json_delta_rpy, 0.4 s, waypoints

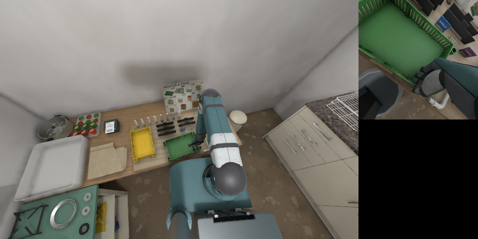R 335 7 46, -58 -10 -80, 79 14 -59, 7, tips 15 36 125, 24 56 125, 7 60 126. Base. Head -4 58. Camera 9 169 1080, 53 -3 -84, -6 -100 0

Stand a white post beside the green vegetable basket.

{"arm": {"position": {"x": -0.9, "y": -2.0, "z": -0.1}, "rotation": {"roll": 0.0, "pitch": 0.9, "yaw": -4.0}, "grip": 0.00, "thumb": {"thumb_x": 1.1, "thumb_y": 11.3, "thumb_z": -3.3}, "index": {"index_x": -0.7, "index_y": -1.1, "index_z": -1.0}, "middle": {"middle_x": -0.9, "middle_y": -8.3, "middle_z": -3.1}}, "base": {"forward": 0.1, "left": 0.0, "turn_left": 0.0}}
